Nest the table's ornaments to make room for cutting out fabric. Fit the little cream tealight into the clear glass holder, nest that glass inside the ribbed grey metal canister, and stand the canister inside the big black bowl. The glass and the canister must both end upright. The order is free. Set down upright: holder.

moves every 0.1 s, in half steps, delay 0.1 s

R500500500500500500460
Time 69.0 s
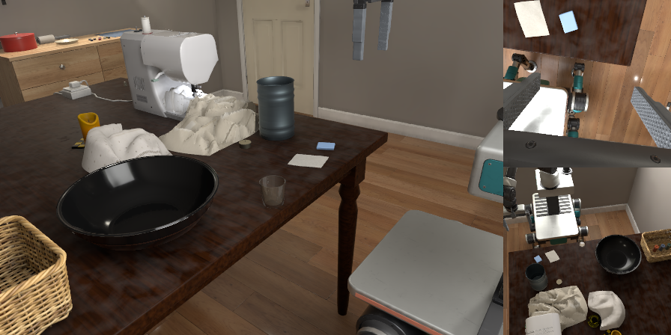C527 R570555510500600500566500575128e600443439

R494502495500500500460
R483506490500500500460
R462512477500500500460
R442518467500500500476
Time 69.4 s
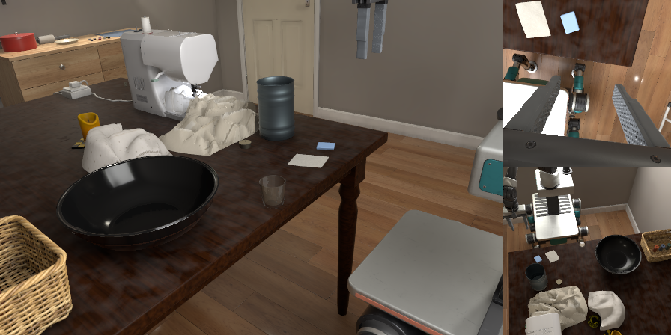C527 R568556509500600500566500575064e600443438

R418524460500504500500
R398530457502510501500
R385536460503516502500
R382540465502520504500
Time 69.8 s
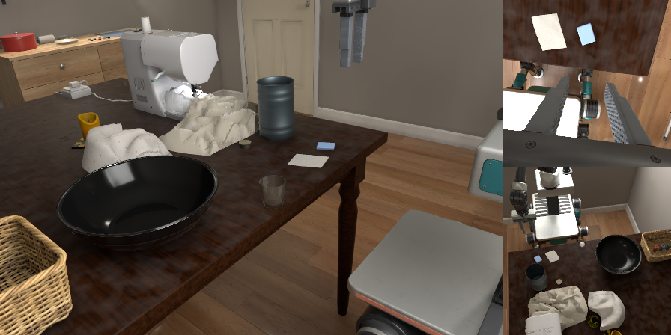C527 R554560503500600501568500573050e595444438

R379542476504524505500
R377544484504528505500
R378546494505530504500
R379550503505532504500
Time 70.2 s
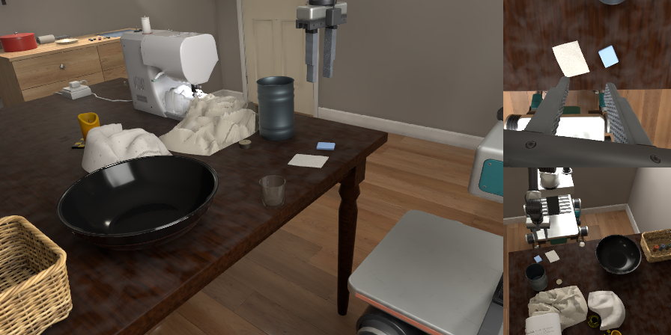C527 R533567499498600503578500562050e584448441

R379552513506532505500
R381556520506534505500
R385558528506534505500
R389564533505532504500
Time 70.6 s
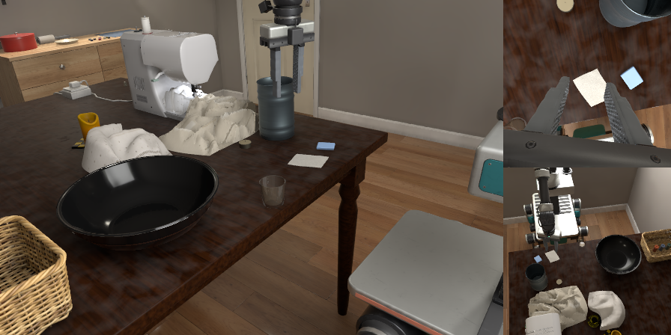C527 R512577502497600506589500545050e570458445

R396568540505530504500
R401572547506530502500
R413578555504528501500
R421586561503524502500
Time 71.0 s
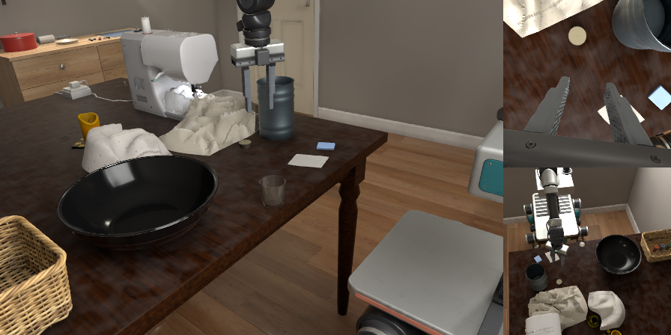C527 R494588509498600509596499528050e555474449

R441588563502520501500
R458586561502514501500
R476572549502508501500
R489556539
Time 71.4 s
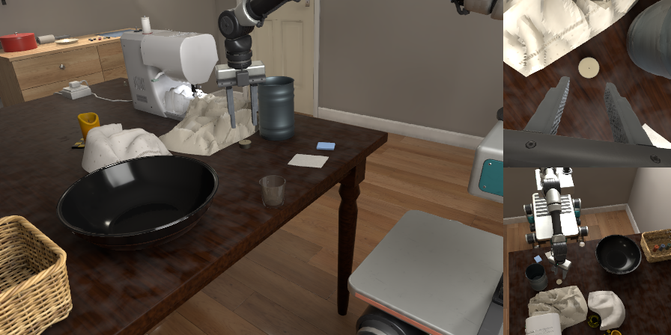C527 R484603519499600510599499517050e546500455

R498534523
hold
R501506506
hold
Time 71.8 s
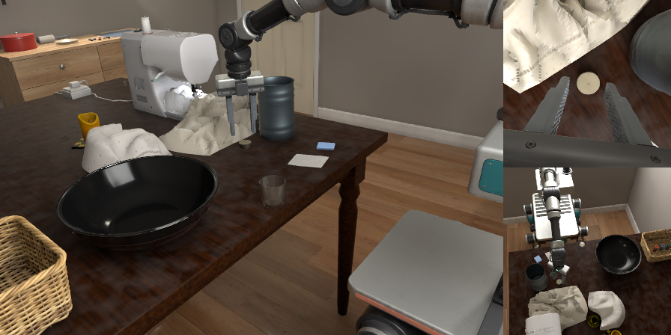C527 R484609523499599510599500516050e546512458

hold
hold
R503510500
R504522498
R504536498
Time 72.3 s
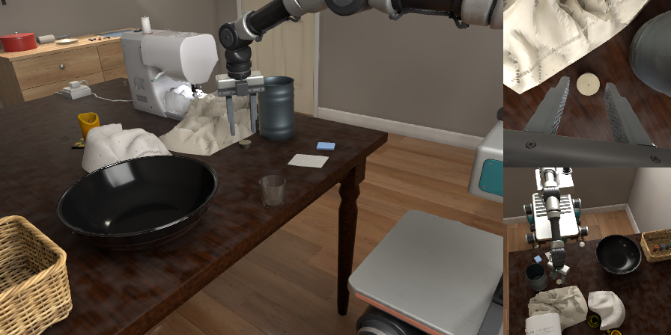C527 R484609523499599511599500516050e546512458

R503540500
R503536500
R500526500
R500514500
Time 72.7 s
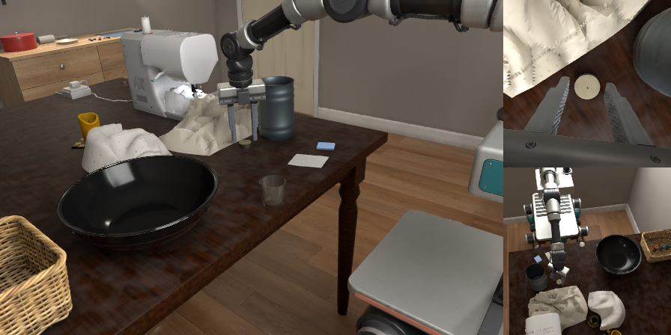C527 R484616523499599510599500516050e545516458

hold
hold
hold
R500500500500500500496
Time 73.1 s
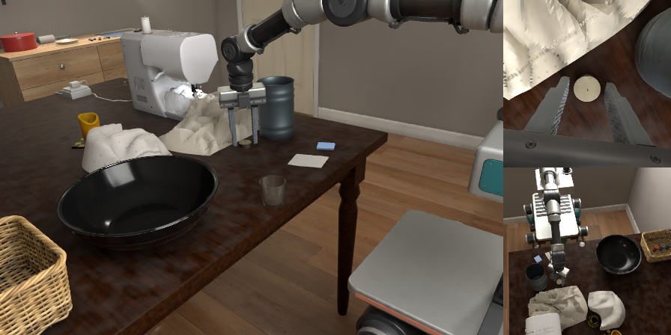C527 R484617523499599510599500516050e545517458

hold
R500500500500502500496
hold
R500500500500500500496
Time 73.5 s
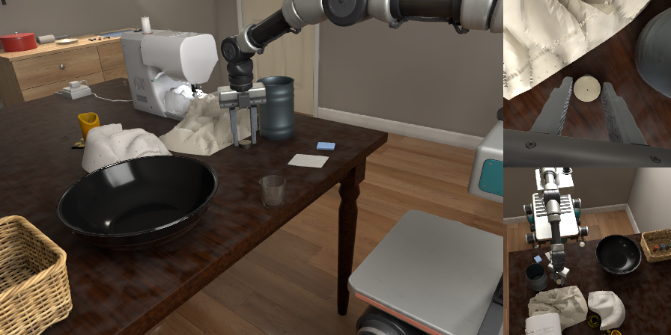C527 R484617523499599510599500516042e545517458

hold
R500500500500500500496
hold
R500500500500500500496
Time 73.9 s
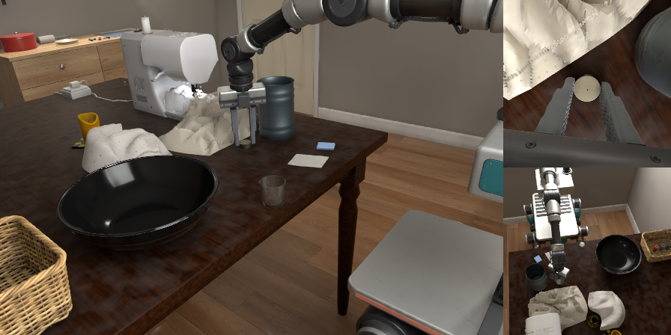C527 R484617523499599510599500516036e545517458

hold
R500500500500500500496
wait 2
R497488498
R494474491
R490454473
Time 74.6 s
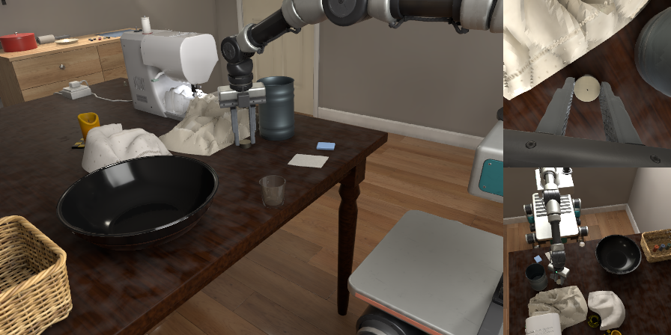C527 R484617522499599510599500515035e545517458

R491442451
R495436422
R505436399
R515446382
